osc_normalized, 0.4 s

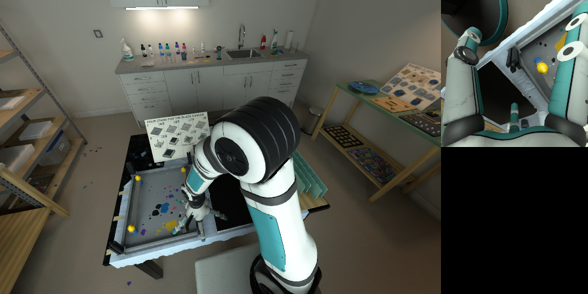R 358 188 149, 0 0 -100, 100 3 0, 158, tips 0 -90 147, 112 -36 130, 52 72 147, -53 73 146, -113 -36 129. Base. Camera 20 170 914, 70 -16 -70, -23 -97 0

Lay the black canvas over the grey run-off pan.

[0.446, -0.312, -0.067, -0.007, 0.046, -0.013, -1.00, 0.000, 0.000, 0.000, 0.000, 0.000, 0.000, 0.000, 0.000, 0.000, 0.000, 0.000, 0.000, 0.000, 0.000, 0.000, 0.000, 0.000, 0.000]
